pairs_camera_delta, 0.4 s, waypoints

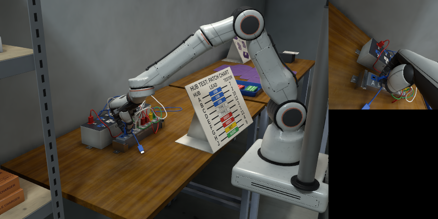R -160 82 1491, 9 80 60, -67 -39 63, 0, tips 16 55 175, 23 78 178, 9 64 89, -15 61 79, -31 59 72. Base. Camera 1560, 1 -93 -36

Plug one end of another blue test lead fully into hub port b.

position x=+5 y=+3 z=+3 rotation rx=+0.6 ry=+0.2 rz=+0.9 thumb thumb_x=+7 thumb_y=+14 thumb_z=-4 index index_x=+3 index_y=-18 index_z=-7 middle middle_x=+0 middle_y=+0 middle_z=+0 ring ring_x=+0 ring_y=+1 ring_z=+0 little little_x=+1 little_y=-1 little_z=+1 | base forward=+0 left=+0 turn_left=+0.0
